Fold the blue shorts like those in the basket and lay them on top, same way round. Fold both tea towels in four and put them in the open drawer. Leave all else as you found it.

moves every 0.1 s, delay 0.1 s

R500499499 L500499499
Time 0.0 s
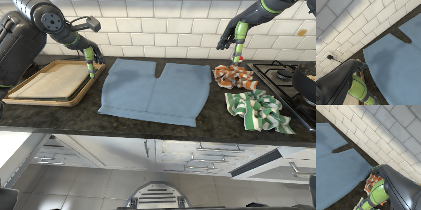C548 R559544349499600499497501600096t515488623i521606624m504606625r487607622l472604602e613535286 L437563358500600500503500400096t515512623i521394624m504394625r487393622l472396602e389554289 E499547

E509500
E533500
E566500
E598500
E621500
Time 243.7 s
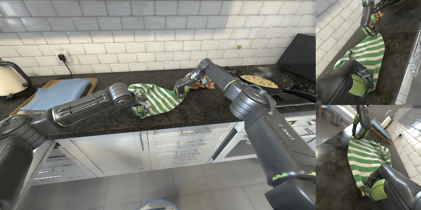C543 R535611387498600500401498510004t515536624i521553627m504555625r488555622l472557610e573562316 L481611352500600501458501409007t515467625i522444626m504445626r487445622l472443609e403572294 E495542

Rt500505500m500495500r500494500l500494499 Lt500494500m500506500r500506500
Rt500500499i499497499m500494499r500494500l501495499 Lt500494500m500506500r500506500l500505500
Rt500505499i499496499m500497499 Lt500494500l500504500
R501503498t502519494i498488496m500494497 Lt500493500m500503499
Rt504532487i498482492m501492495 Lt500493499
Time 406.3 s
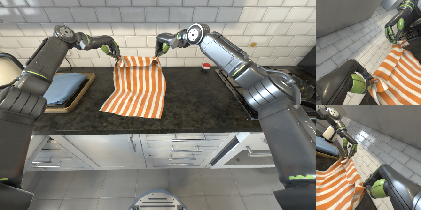C546 R500560397464587534437450560000t512544623i522549625m502547624r488546621l472549609e577553310 L445564404534587536441550437000t516463625i522449626m509449626r488453622l472450610e406558302 E500545

R501504503 L502504504
hold
hold
hold
R501499498
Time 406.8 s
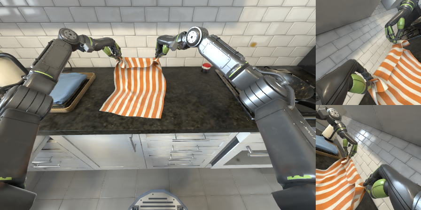C546 R500563399464587534437450560000t512544623i522549625m502547624r488546621l472549609e576554310 L445567407534587537441550437000t516463625i522449626m509449626r488453622l472450610e409558304 E500545

hold
hold
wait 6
R502498497 L501499497 B501501500
R503498496 L503499496 B502502500
R504499496 L504499495 B503503500
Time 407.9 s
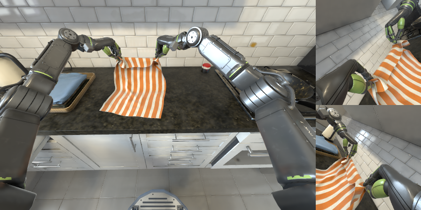C546 R500563399464587534437450560000t512544623i522549625m502547624r488546621l472549609e576555310 L445566407534587537441550437000t516463625i522449626m509449626r488453622l472450610e408558304 E500545

R505500494 L505499494500499500500 B505505500
R505499492 L506499492 B506506499
R506499492 L506499491 B507507499
R507499491 L507499490 B508508500
R508498489 L508498489 B509509500
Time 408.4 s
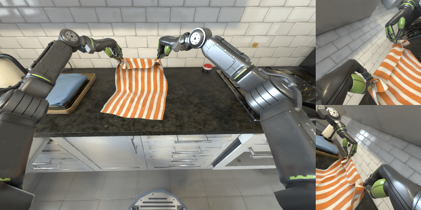C546 R503563396464587534437450560000t512544623i522549625m502547624r488546621l472549609e580555309 L448567404534587537442550436000t516463625i522449626m509449626r488453622l472450610e405560302 E500545

R509498489 L509499489 B509510499
R510499489 L510499488 B510510499
R511499488 L510499487e492501494 B511511499
R511499488 L510499487 B511511500
R511499488 L510498487 B511511499
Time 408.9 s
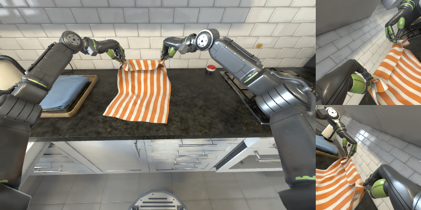C546 R508562391464587534437450560000t512544623i522549625m502547624r488546621l472549609e588556306 L453566398534587537442550436000t516463625i522449626m509449626r488453622l472450610e400562298 E500545

R510498487500499500500 L511498487 B511511499
R511499487 L511499488 B511511499
R510499488e513499493 L511499488 B510511500
R510499488 L510499488 B510511500
R509498489 L509498488500499500500 B510510499
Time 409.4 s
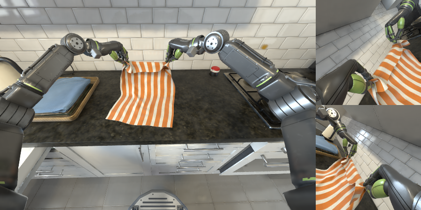C546 R514562384463587534437450559000t512544623i522549625m502547624r488546621l472549609e596556302 L459566391534587537442550436000t516463625i522449626m509449626r488453622l472450610e395562296 E500545

R508499490 L508498489 B509509499
R508500491 L508499491 B508508499
R508499492 L507499491 B507507500
R507498492 L507499492 B506506500
R506499493 L505498493 B505505500
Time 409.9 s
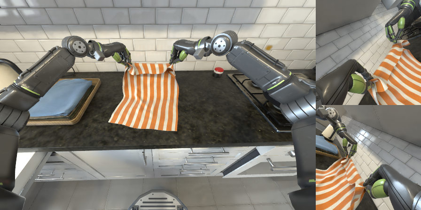C546 R517562380464587534437450559000t512544623i522549625m502547624r488546621l472549609e601557299 L463566387533587537442550436000t516463625i522449626m509449626r488453622l472450610e394562294 E500545

R503499495 L504499495 B504504499
R503499497 L503499497 B503503500
R502499498 L502499498
hold
R501498498
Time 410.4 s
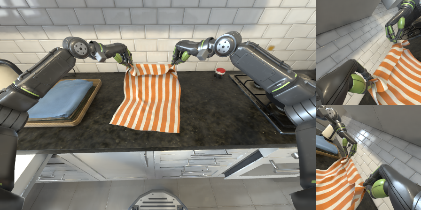C546 R519562378463587534437450559000t512544623i522549625m502547624r488546621l472549609e603557297 L464566385534587537442550436000t516463625i522449626m509449626r488453622l472450610e394562293 E500545

hold
hold
hold
hold
hold
R500503496500499500500 L500504498500501500500
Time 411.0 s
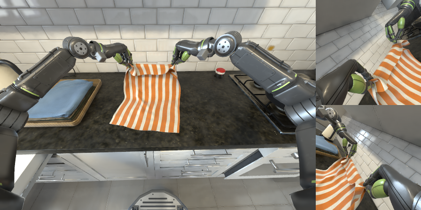C546 R519562378463587534437450559000t512544623i522549625m502547624r488546621l472549609e603557297 L464566385534587537442550436000t516463625i522449626m509449626r488453622l472450610e394562294 E500545

R500507494499497499500 L500509497499503501500
R501509494499496499500 L500511497499503501500
R500509494499496499500 L500510498499503501500
R500510494499497499500 L499510497499503501500
R500509493499496499500 L499510496499504501500
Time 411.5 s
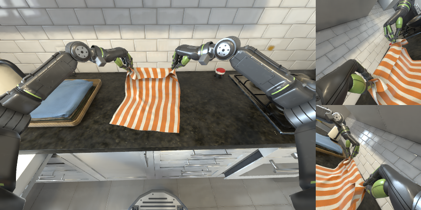C546 R519567376463588530433452556000t512544623i522548625m502547624r488546621l472549609e603559297 L464571384534588534438548438000t516463625i522449626m509449626r488453622l472450610e394565293 E500545

R500509491499496498500 L499510495499505502500
R499510490499495498500 L500508495499506502500
R499510490499495498500 L499508494499506502500
R500510490499495498500 L499509492499507502500
R499511488499494498500 L499508491499508502500
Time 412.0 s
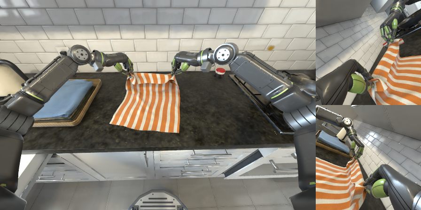C546 R519573371464590526426455551000t512545623i522548625m502547624r488546621l472549609e604562296 L464577382534589529431545444000t516463625i522449626m509449626r488453622l472450610e394567293 E500545

R498511487499494498500 L498507490498508503500
R498511486498494498500 L498508488498508503500
R498510485498494498500 L498508487499508502500
R498510485499494497500 L498507487499508502500
R497511485499494497500 L498507486499508502500
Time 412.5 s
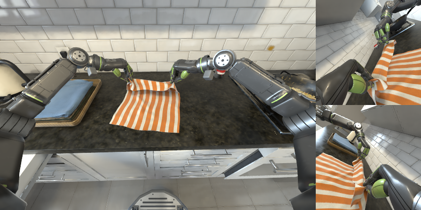C546 R518580363465592519418460542000t512545622i522548625m502547624r488546621l472549609e606566294 L463583375534592520420540455000t516463625i522449626m509449626r488453622l472450610e394570293 E500545

R497511485498494498500 L498507486498508503500
R498510485498494498500 L498507486498509503500
R498509485499494497500e501501499 L499507487499509502500
R498510486499493497500e501500499 L499508487499508502500
R498508486499492498500 L498506487499510503500
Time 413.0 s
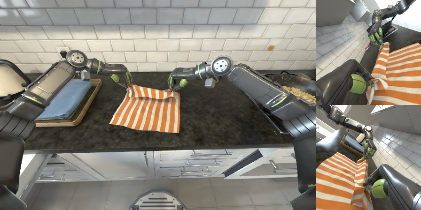C546 R516586355468594512412466533000t511545622i522548625m502547625r488546621l472549609e607567294 L462588368533594512412535468000t516463625i522449626m509449626r488453622l472450610e393572292 E500545

R498508487499492497500 L498506488499513503500t504461480
R498508487499491497500 L499506488499514503500
R498508488499491497500 L499506488500513504500e506498506
R498506488499492497500 L499505489500512503500e505497505
R498505488499493497500 L499505489499512503500e506497505
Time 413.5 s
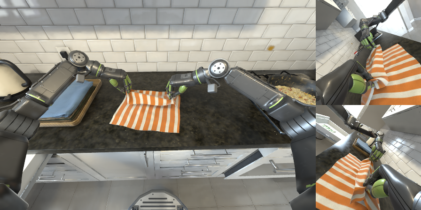C546 R515591349471596507407470520000t511546622i522548625m502548625r488546621l472549609e606569294 L461591362529596505405529488000t516463625i522449626m509449626r488453622l472450610e395572293 E500545

R498505489499493498500 L499504490500511503500
R498506490499493498500 L500504490500510503500
R499505490499493497500 L499505490499510503500
R499504490500494498500 L499504490499510502500
R499502494500497499500 L500501493500506501500
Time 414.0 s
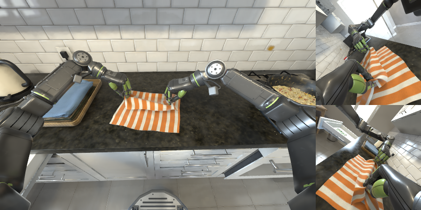C546 R515594344475597502403475507000t511546622i522548625m502548625r488546621l472549609e604570295 L460594357525597498403525508000t516463625i522449626m509449626r488453622l472450610e398571295 E500545

R500500497 L500500497
L500499499
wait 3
R499499499 L500499499
hold
R499499500
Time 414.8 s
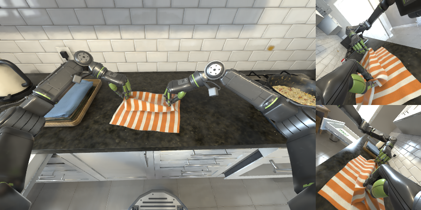C546 R514595343476597501403476506000t511546622i522548625m502548625r488546621l472549609e604570295 L460595356524597497404524511000t516463625i522449626m509449626r488453622l472450610e399571296 E500545

hold
R500499499
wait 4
R500500497500500497500 L500500496501500503500
R499502494500501494500 L499502494501501506500
R497502492500501493500 L499502493501501507500
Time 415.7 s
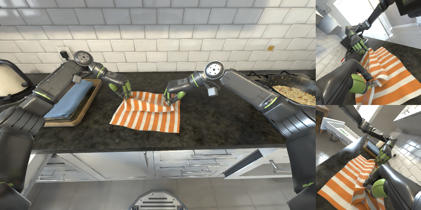C546 R514595343477597501403477506000t511546622i522548625m502548625r488546621l472549609e603569296 L460595355522597498403523511000t516463625i522449626m509449626r488453622l472450610e398571296 E500545

R497502493499501492500 L500502492501501508500
R497504493499501491500 L500503492501501509500
R497504493499501490500 L500504492501501510500
R496505492499502490500 L500505491501501510500
R496505492499502490500 L500506491502501511500
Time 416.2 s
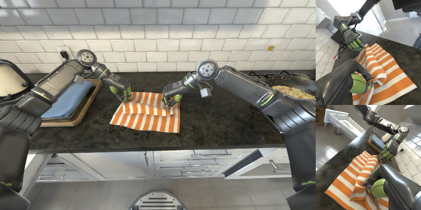C546 R513598339494600500401494508000t511546622i522548625m502548625r488546621l472549609e601565298 L459598352506600499401507513000t516463625i522449626m509449626r488453622l472450610e397569296 E500545

R496507491499502490500 L499506491502501510500
R496507491500501490500 L499506491501501509500
R496507492500501494500 L498507492501500506500
R496507492500501497500e497498502 L498508493501500503500
R497508492500502499500e498500501 L497508493500500502500
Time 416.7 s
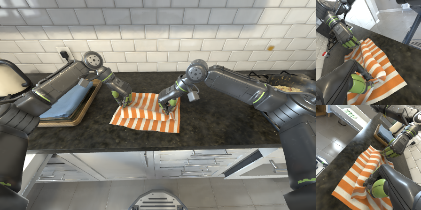C546 R511602335511599499401511511000t511546622i522548625m502548625r488546621l472549609e596562302 L457602348490599502402489514000t516463625i522449626m509449627r488453622l472450610e397568295 E500545

R498508493500502499500e500501500 L497507494
R498508494 L498507494500500501500e496500497
R497506495500501499500 L498507495
R497506495 L498506496500500501500
R498506495 L498506496
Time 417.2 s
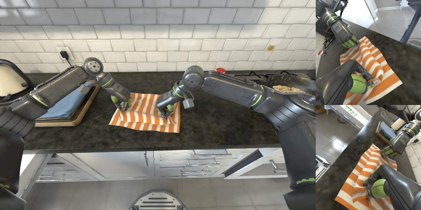C546 R510606332513599498402513514000t511546622i522548625m502548625r488546621l472549609e596562302 L456606345487599502402487514000t516463625i522449626m509449627r488453622l472450610e394568293 E500545

L499503497
hold
R501499499
hold
Rt508526485m503491495r499501500 Lt504462481m496512494r500499500
Rt506514493i498493496m502499498r499504501l498508502 L500499498500501500500t502475489i499508497m496503497r499492501l498493501
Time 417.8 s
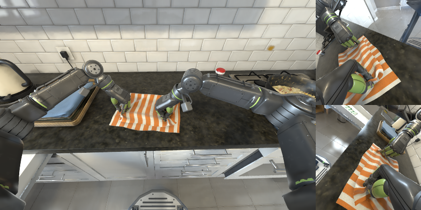C546 R509608331513599498402513514000t511546622i522548625m502548625r488546621l472549609e596563302 L455608344487599502402487515000t516463625i522449626m509449627r488453622l472450610e393569292 E500545

R501500498500499500500t504487502i500517503m501517502r499521502l497519502 L500500497500502500500t500503498i500488500m497485499r499479502l497479502
R501500497500498501500t504468503i500529502m500531502r499528501l500531500 L500500497500503499500t500524500i500472500m499475501r499469502l500470500
R500500497500497501500t504463503i500530500m500525500r500528500 L500500498500503499500t500531501i499473499m499474499r500471499l501478499
R500500498500497501500t502472501i499518498m501515498r501515499 L499499498500503499500t500523500m499484499r501484497
R501500498500498501500t501490500i499510499m501507498r501508499l501507499 L499499498500503499500t500508499i499493499m500493498r501494498l502493499
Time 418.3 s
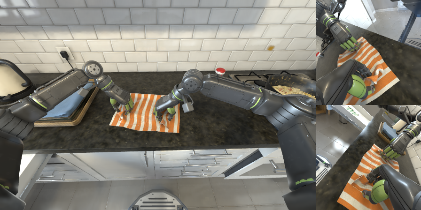C545 R509608330513599499401513511038t515521625i522573627m503576627r486574623l471578611e596564302 L455609343488599502402488518040t515481625i522425626m504425627r487424624l471423611e393570292 E500545

R501499498500498501500t500498500i500504500 L499499498500503499500
R501499498500498501500m500502500 L499499498500503499500
R501500498500498501500t500501500 L499499499500503499500
R501500497500498502500 L499500499500503499500
R501499497501498502500 L499499498500503499500
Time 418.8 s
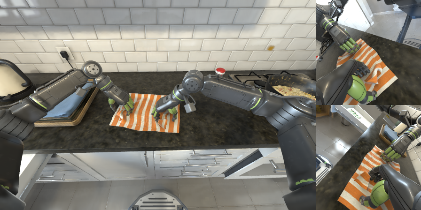C545 R509609330511599499401511507056t515511624i521582625m504582625r487582622l472585610e597565301 L454609343490599502403490524055t515489624i521418625m504418625r488418622l473416610e393570292 E500545

R502499498501498501500 L498499498500502499500
R502499498500498501500 L497499499500502499500
R503499497500498502500 L497499499499502498500
R504499498500498502500 L497499499499502498500
R506499498500498502500 L496499499499502498500
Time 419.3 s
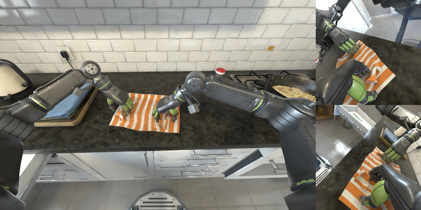C545 R510609329507600500400507503055t515511624i521582625m504582625r487582622l472585610e598566300 L453609343493600502404493528055t515489624i521418625m504418625r488418622l473416610e393571292 E500545

R507499498500498503500 L494499499499502498500
R506499498 L494499500500501498500
R504499498 L497499500500501498500
R502499498500500501500
hold
